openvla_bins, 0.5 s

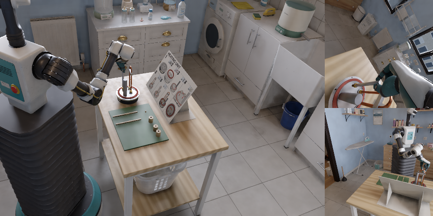R -249 -239 1806, 11 63 77, -62 -56 55, 0, tips 15 36 125, 16 58 126, 7 44 64, -10 42 57, -22 41 51. Base. Camera 1233, 9 -75 -65

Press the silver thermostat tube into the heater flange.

128 135 131 128 128 128 1 128 128 128 128 128 128 128 128 128 128 128 128 128 128 128 128 128 128
